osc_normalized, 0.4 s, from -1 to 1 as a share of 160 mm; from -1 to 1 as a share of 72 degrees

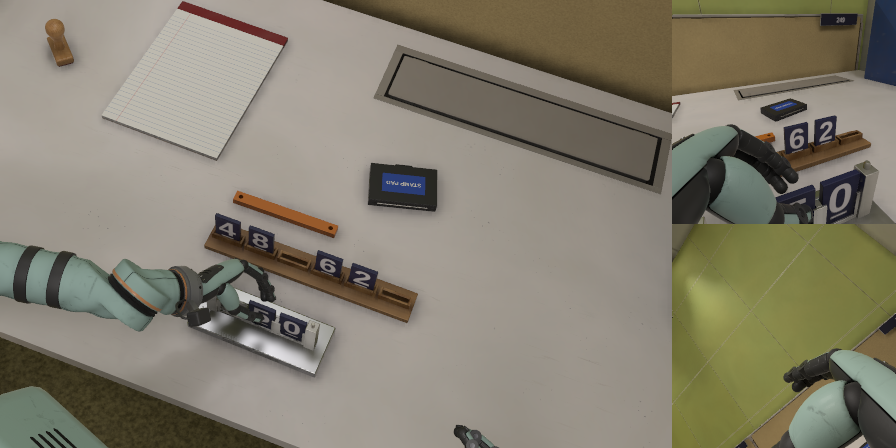R 427 -158 353, -14 98 16, 95 9 28, 81, tips 13 -10 103, 18 89 104, 3 90 105. L 544 184 75, 28 -62 -73, -93 -35 -6, 20, tips 13 -23 105, 18 -55 105, 4 -56 105. Camera 141 -196 1168, 44 31 -84, 67 -74 8

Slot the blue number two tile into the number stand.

[-0.003, 0.000, 0.001, 0.000, 0.000, 0.000, -1.00, 0.000, 0.000, 0.000, 0.000, 0.000, 0.000, 0.000, 0.000, 0.000, 0.124, -0.047, 0.281, 0.003, 0.004, 0.004, 0.49, 0.000, 0.000, 0.000, 0.000, 0.000, 0.000, 0.000, 0.000, 0.000]
